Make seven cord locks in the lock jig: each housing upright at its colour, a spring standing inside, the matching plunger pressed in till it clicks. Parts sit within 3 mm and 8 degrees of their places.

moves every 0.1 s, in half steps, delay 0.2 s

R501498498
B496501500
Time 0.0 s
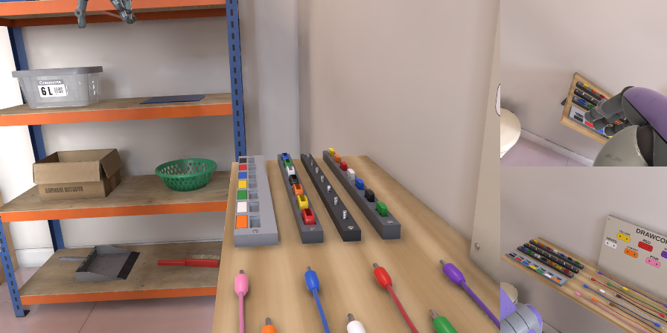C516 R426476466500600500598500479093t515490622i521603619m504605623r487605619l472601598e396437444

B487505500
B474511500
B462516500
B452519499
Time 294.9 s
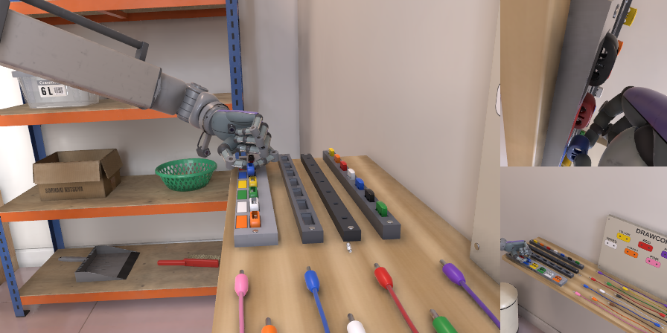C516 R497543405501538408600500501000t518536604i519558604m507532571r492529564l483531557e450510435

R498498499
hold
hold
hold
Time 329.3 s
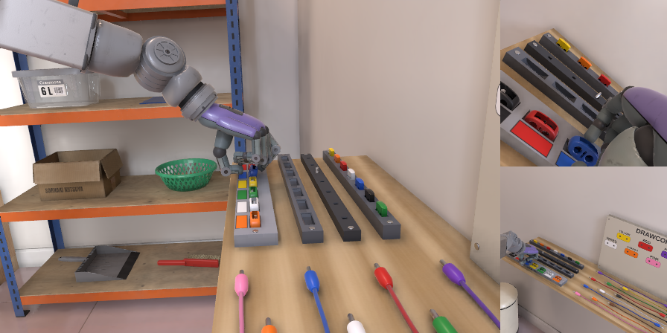C516 R497547407510599500599490501008t518529604i518567605m506536587r492531578l482532570e442491393

hold
R501498498
R501498498
hold
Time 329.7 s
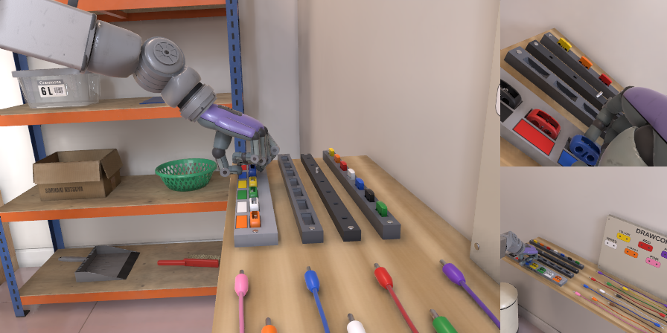C516 R496547407510599500599490501008t518529604i518567605m506536587r492531578l482532570e442491393

hold
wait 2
R501490498
R505482498
R513474498
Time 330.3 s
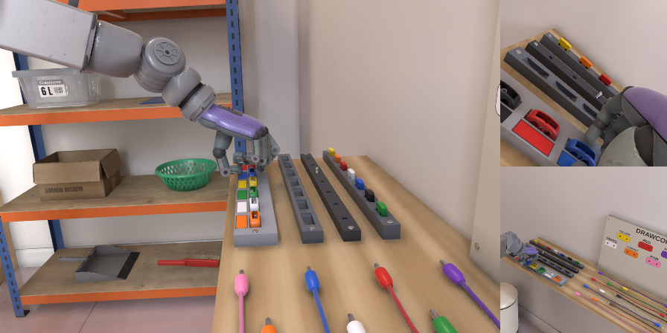C516 R496547407510599500599490501008t518529604i518567605m506536587r492531578l482532570e442491393

R517472498
R513478498
R504490500
hold
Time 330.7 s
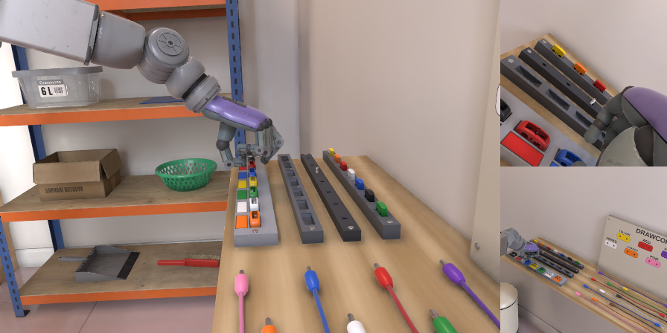C516 R498544407510599500599490501008t518529604i518567605m506536587r492531578l482532570e444488393

hold
R499498497
R508498497502506505500t500504500i501496499
R528498499503516515500t500505500i501495499
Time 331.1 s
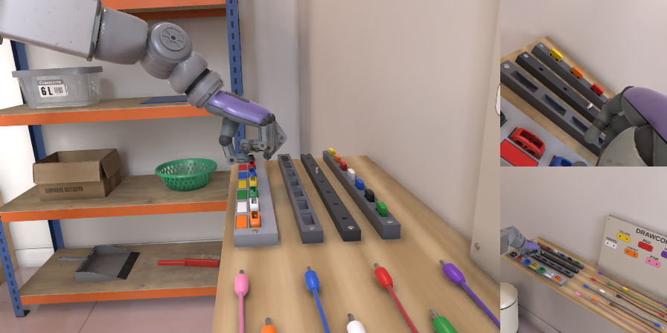C516 R499542407510599500599490501008t518529604i518567605m506536587r492531578l482532570e445487393

R544498498505524525500i501495499
R548498498506528528500i501495499
R549498496505530530500i500496499
R548496498505530530500t500501500
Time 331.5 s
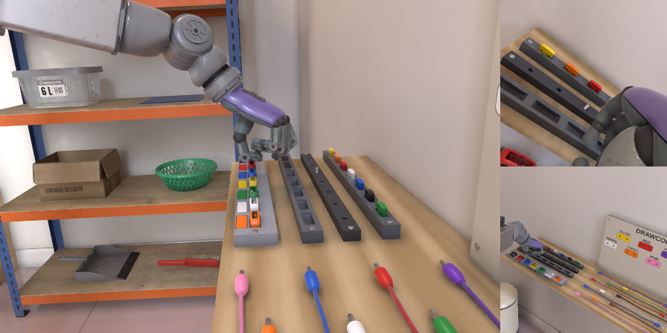C516 R505542407499600502599502489001t518533604i519562604m506536587r492531578l482532570e453485395

R548496498505528530500t500503500
R548498498506528528500t500502500
R548498498506528528500t500500499i500499500m500500499r499500499l501500499
R548498498506528528500t499500500m499500500r499500500l500500501
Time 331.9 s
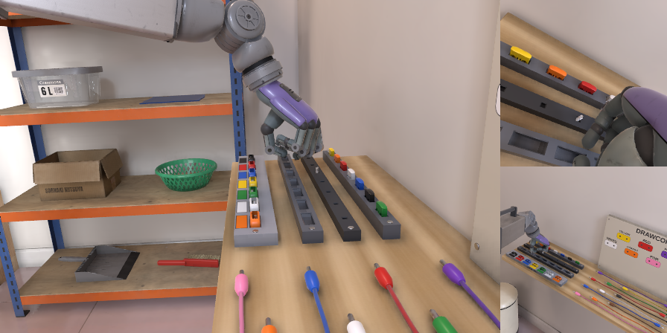C516 R514542408480598508593522470000t518535604i519559604m506536587r492531578l482532570e472482399

R539502498504522522500t500501500
R527514496502512513500t500501500m500499499r500500498l501500499
R514516498t500502500m500500501r500501500l501500500
R505512498t500501500i500501500
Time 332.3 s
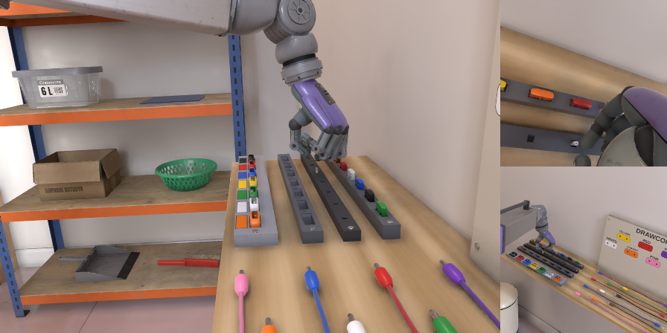C516 R522542408465592516581538456000t517536604i519558604m506536586r491531578l481532570e490480400

Rm500501501r500500501
hold
hold
R497502501
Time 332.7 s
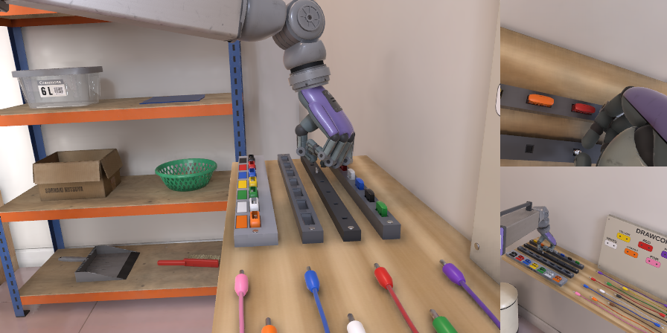C516 R524545408465592516581539456000t518537604i519559604m506536587r491531579l482532570e494483400

R499506502
R500506500
R498506499
hold
R498500499
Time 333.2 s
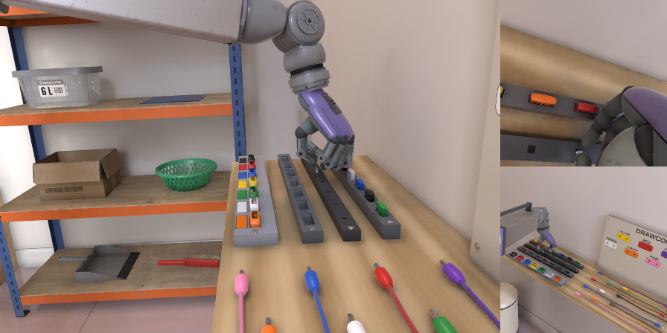C516 R524546408465592516581539456000t518538604i519559604m506536587r491531579l482532570e494484401

hold
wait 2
R498494499
R498492499
R498494499
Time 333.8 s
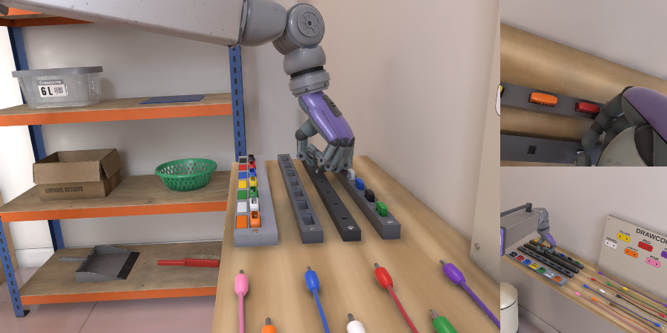C516 R524547408465592516581539456000t518538604i519559604m506536587r491531579l482532570e494484401

R498500499
hold
hold
hold
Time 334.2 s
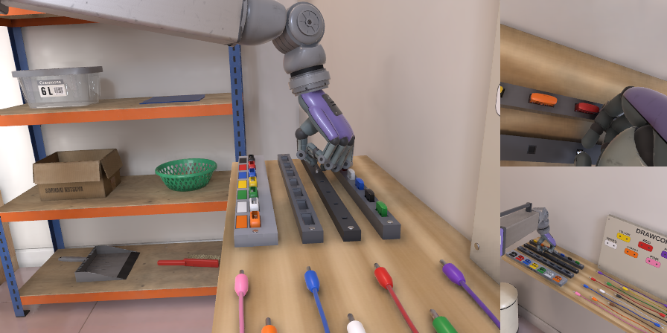C516 R524546408465592516581539456000t517538604i519559604m506536587r491531579l482532570e494484401

Rt500501500i500499500
Rt500504500i500496499
hold
Ri501496499
Rt500502500i501497499
Rt500500501
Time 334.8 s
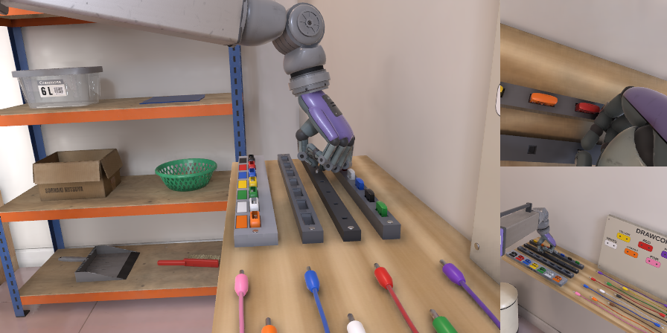C516 R524547408465592516581539456000t518540604i519556603m506536587r491531579l482532570e494484401

Rt500498499i500499500m500499498r500500498l500500499
Rm500499497r500499497l501500498
Rt500500499m500498496r500499496l501500497
Ri500499499m500499497r500499496
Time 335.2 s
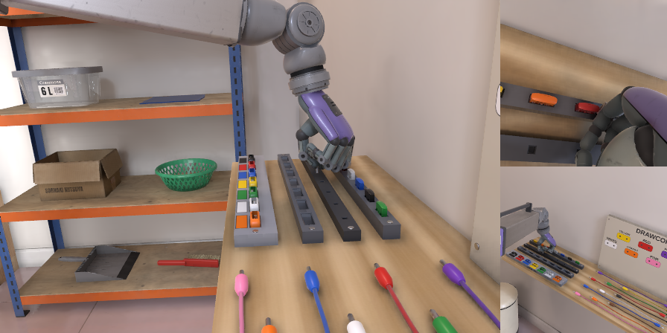C516 R524546408465592516581539456000t517541604i520554603m506536587r491531578l482532570e494484401

Ri500499499m500499497
Rr500500497l501500499
hold
Rt500502499i500498499
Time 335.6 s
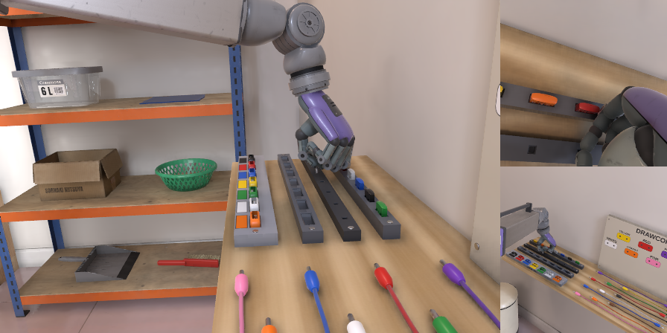C516 R524547408465592516581539456000t518540603i520553602m506535583r491530575l482532567e494484401

Rm500499498r500499497l501500499
Rm500499497r500499496l501500498
Rt500503499m500499496r500499496l501500497
Rr500500496
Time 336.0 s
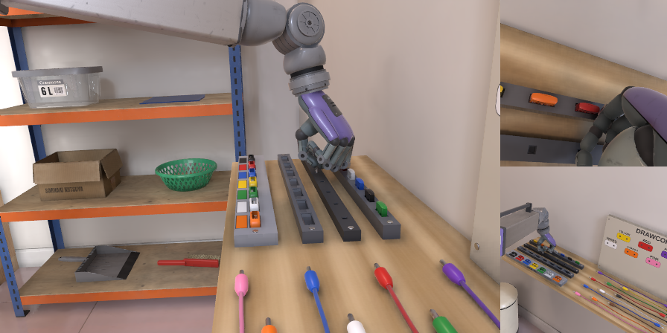C516 R524547408465592516581539456000t517540604i520553602m506534581r492530573l482532566e494484401

Rm500499497
Rr500500497
R499494497
R499490497
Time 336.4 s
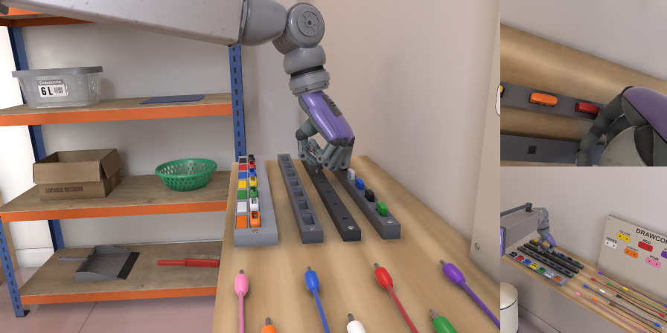C516 R524547408465592516581539456000t517540604i520553602m506533577r492530570l483531562e494484401

R498490499
hold
hold
hold
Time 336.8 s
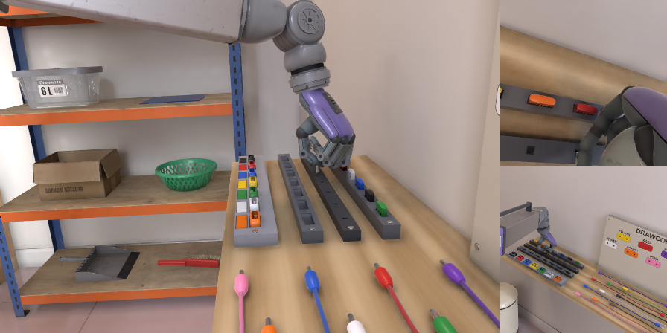C516 R524546408465592516581539456000t517540604i520553602m506533576r492530569l483531562e494483400

R496494498
R496490498
R494484499
R483480498500498500500
R454478497500484500500
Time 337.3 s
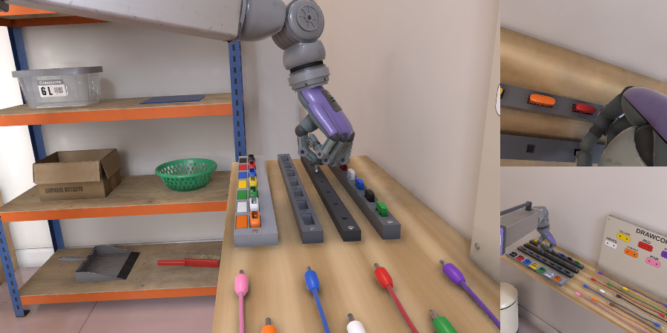C516 R524544408465592516581539456000t517540604i520553602m506533576r492530569l483531562e494483401

R424478494500470500500
R403484492500460500500
R397492494500458500500
R408500495500460500500
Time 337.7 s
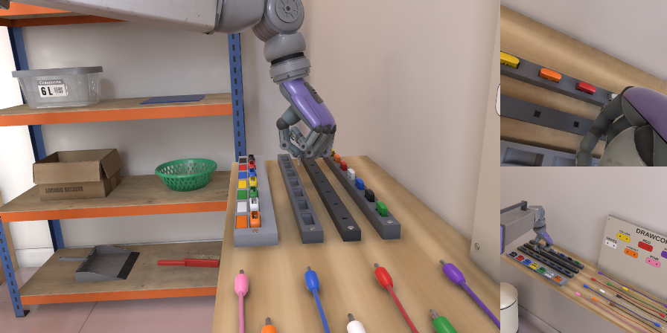C516 R514541407463592511586538467000t517540604i520553602m506533576r492530569l483531562e486479399

R428502496500462500500
R457502496502474501500
hold
hold
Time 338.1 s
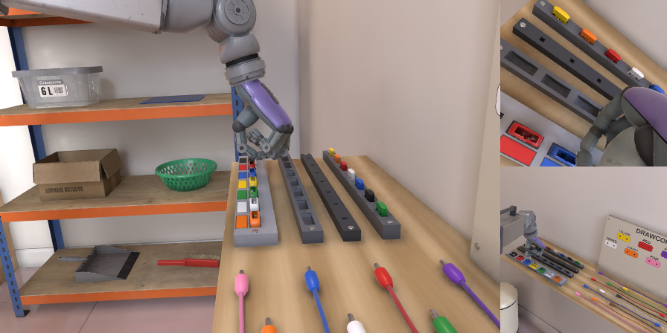C516 R497541406462593501592538491000t517540604i520553602m506533576r492530569l483531562e468479396

R500498500
hold
R499500506
R499504515
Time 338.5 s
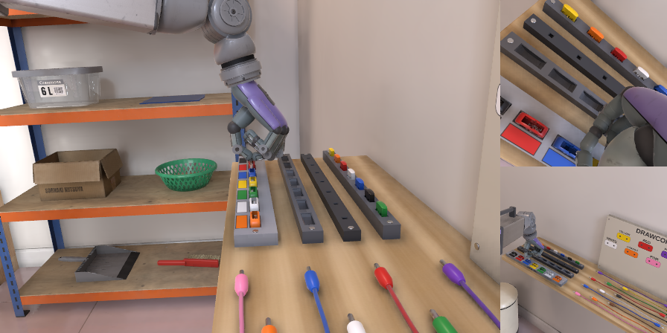C516 R496541406462592500592538493000t517540604i520553602m506533576r492530569l483531562e467479395

R500508518
R498508512
R499504506
R498500504
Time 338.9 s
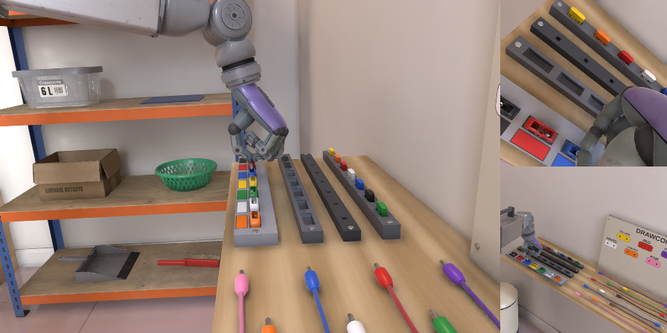C516 R496542409461592500592539493000t517540604i520553602m506533576r492530569l483531562e467480397

R499498502
R499498502
hold
hold
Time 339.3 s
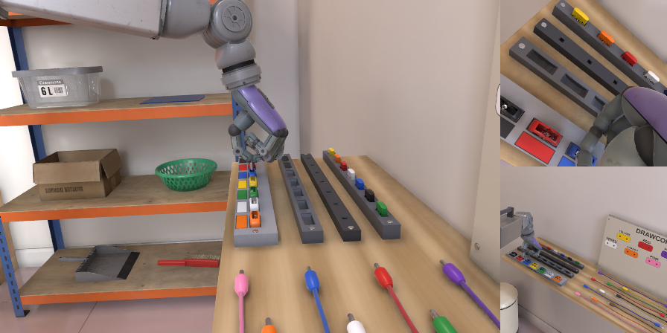C516 R496543410461592500592539493000t517540604i520553602m506533576r492530569l483531562e467480398

R498498499
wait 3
R498498490
R499498481
R498498483
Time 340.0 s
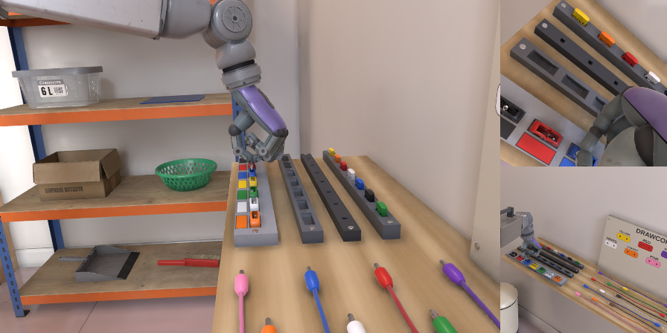C516 R496543410461592500592538493000t517540604i520553602m506533576r492530569l483531562e467480398

hold
hold
hold
hold
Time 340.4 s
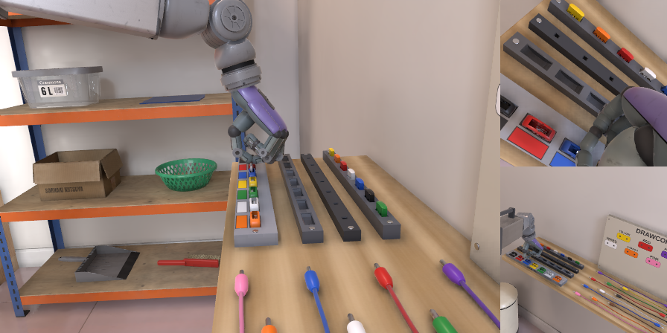C516 R496543408461592500592539493000t517540604i520553602m506533576r492530569l483531562e467480396

R499500497
R499502497
R498504499
R498504499
R498504499
R499504497
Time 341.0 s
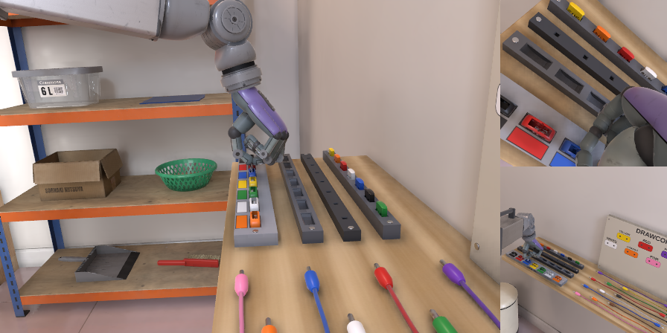C516 R496544407461592500592539493000t517540604i520553602m506533576r492530569l483531562e467481396

hold
hold
hold
hold
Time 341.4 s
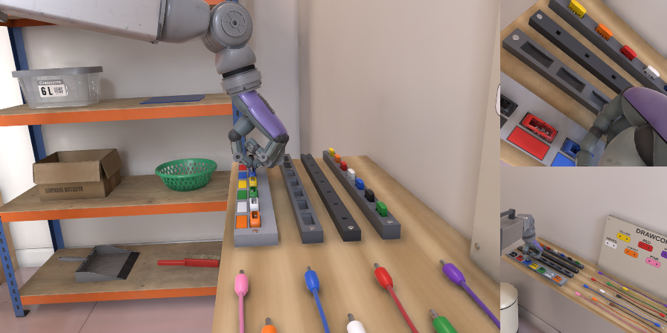C516 R496545407461592500592539493000t517540604i520553602m506533576r492530569l483531562e467482396

hold
R499496497
hold
R498498499
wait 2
R498500499
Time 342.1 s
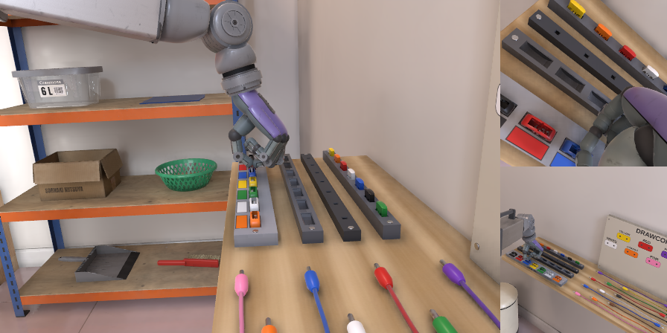C516 R496545407461592500592539493000t517540604i520553602m506533576r492530569l483531562e467482396

hold
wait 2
Rt500501499i500499500r500500499
Rt501500500i500501500r500500501l500500501
Rt500499500r499500500l499500500
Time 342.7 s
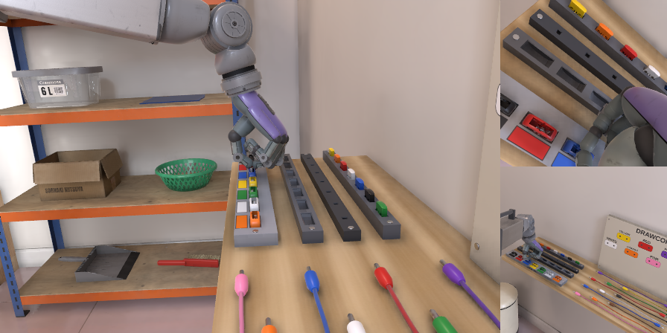C516 R496545407461592500592539493000t517540604i520553602m506533576r492530569l483531562e467482396

Rt500496500i499505501m500501503r500501503l500500502
Rt500497500m500500505r500500504l500500502
Rt500498500m500500506r500501506l501500506
Rm500501505l500501506
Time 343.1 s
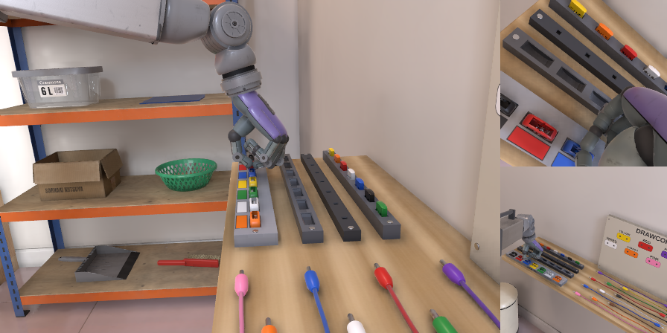C516 R496545407461592500592539493000t518539604i520555602m506533577r492530570l482531562e467482396

Rr499501504l500501505
Rm500501503
Rm500501502l500501502
Rm500501502
